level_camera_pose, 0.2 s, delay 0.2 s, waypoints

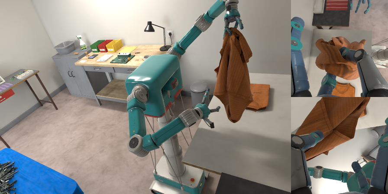R 184 735 908, 64 36 68, -76 19 62, 73, tips 0 -43 123, 93 0 111, 0 43 123, -97 0 108. L 379 444 1137, -18 76 -62, -92 -35 -16, 0, tips 0 9 125, 76 0 122, 0 -4 127, -75 0 122. Base. Camera 2000, -13 54 83, 97 23 0
R546684477564536568424519562073t500500500i500500500m500500500r500500500 L595611534482576438408465484000t500500500i500500500m500500500r500500500 B500500500

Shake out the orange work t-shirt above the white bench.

R549693479564527572424509565074i504500496 L595611534482576438402482507000t500468473m500548452
